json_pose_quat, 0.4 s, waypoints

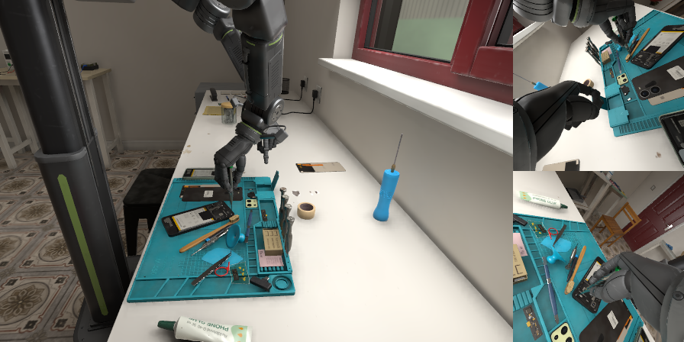R 296 -282 839, 0 0 -100, -95 -30 0, 1, tips 11 33 104, 21 47 106, 5 44 105, -8 34 52, -18 34 47. L 421 -119 842, -6 0 -100, -13 99 1, 0, tips 28 -65 79, 24 -89 104, 5 -33 54, -8 -32 49, -18 -31 46. Base. Camera 189 -866 1180, 25 86 -45, 96 -26 2
{"right": {"position": [0.296, -0.282, 0.839], "rotation": [0.001, -0.805, 0.593, -0.001], "gripper": 0.001, "thumb": [0.011, 0.033, 0.104], "index": [0.021, 0.047, 0.106], "middle": [0.005, 0.044, 0.105], "ring": [-0.008, 0.034, 0.052], "little": [-0.018, 0.034, 0.047]}, "left": {"position": [0.421, -0.119, 0.842], "rotation": [0.028, 0.063, -0.998, -0.003], "gripper": 0.000, "thumb": [0.028, -0.065, 0.079], "index": [0.024, -0.089, 0.104], "middle": [0.005, -0.033, 0.054], "ring": [-0.008, -0.032, 0.049], "little": [-0.018, -0.031, 0.046]}, "base": [0.000, 0.000, 0.000]}

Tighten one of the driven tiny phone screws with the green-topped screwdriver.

{"right": {"position": [0.295, -0.279, 0.838], "rotation": [0.002, -0.902, 0.431, 0.000], "gripper": 0.000, "thumb": [0.012, 0.036, 0.103], "index": [0.020, 0.044, 0.105], "middle": [0.005, 0.044, 0.104]}, "left": {"index": [0.024, -0.092, 0.102]}}
